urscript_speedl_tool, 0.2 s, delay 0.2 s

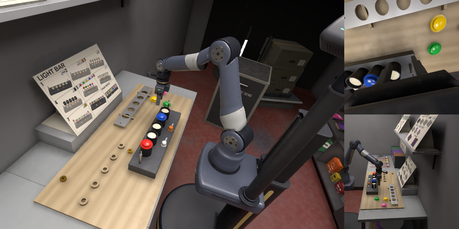R 38 657 909, 0 100 -1, 19 0 98, 54. Base. Camera 795, 11 63 77, 99 -17 0

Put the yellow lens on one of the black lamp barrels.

speedl(in_tool([0.072, 0.193, 0.089, 0.00, 0.00, 0.00]), a=5)
rq_move(130)
set_base([0.000, 0.000, 0.00])
